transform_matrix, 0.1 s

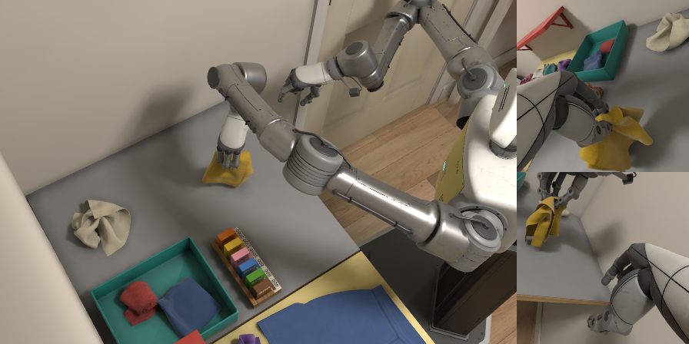R 571 -185 118, 29 10 -95, 90 31 31, 34, tips 13 16 134, 16 86 135, 7 47 80, -11 43 71. L 690 67 137, 0 0 -100, 0 -100 0, 0, tips 18 -47 132, 25 -63 135, 7 -64 134, -11 -61 131. Base. Camera 452 919 1504, 9 -52 -85, -96 -26 6
right matrix: -0.326 0.899 0.292 0.571 0.946 0.311 0.097 -0.185 -0.004 0.308 -0.951 0.118; gripper: 0.034; thumb: 0.013 0.016 0.134; index: 0.016 0.086 0.135; middle: 0.007 0.047 0.080; ring: -0.011 0.043 0.071
left matrix: 1.000 0.004 0.000 0.690 0.004 -1.000 0.000 0.067 0.000 0.000 -1.000 0.137; gripper: 0.000; thumb: 0.018 -0.047 0.132; index: 0.025 -0.063 0.135; middle: 0.007 -0.064 0.134; ring: -0.011 -0.061 0.131
base: 0.000 0.000 0.000

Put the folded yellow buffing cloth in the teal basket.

right matrix: -0.325 0.899 0.292 0.571 0.946 0.311 0.096 -0.185 -0.004 0.308 -0.951 0.118; ring: -0.011 0.043 0.072
left matrix: 0.999 -0.039 -0.001 0.693 -0.039 -0.999 0.001 0.073 -0.001 -0.001 -1.000 0.152; thumb: 0.019 -0.059 0.127; index: 0.024 -0.055 0.132; middle: 0.006 -0.060 0.133; ring: -0.011 -0.060 0.131
